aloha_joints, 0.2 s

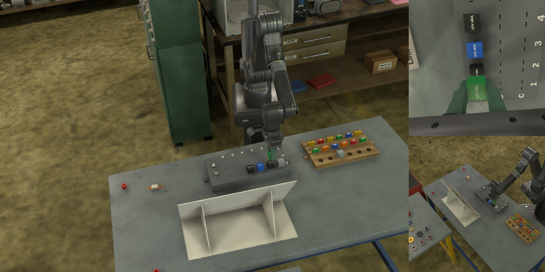R joints -10 40 79 0 61 85, 593 26 120, 0 0 -100, -97 -25 0, 27. Torso joints 501. Base. Camera 1976 -102 1406, -76 -8 -64, -2 100 -9
[-0.169, 0.696, 1.383, 0.004, 1.060, 1.490, 0.24, 0.501, 0.000, 0.000, 0.000]

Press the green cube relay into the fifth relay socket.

[-0.067, 0.720, 1.340, -0.001, 1.079, 1.392, 0.00, 0.501, 0.000, 0.000, 0.000]
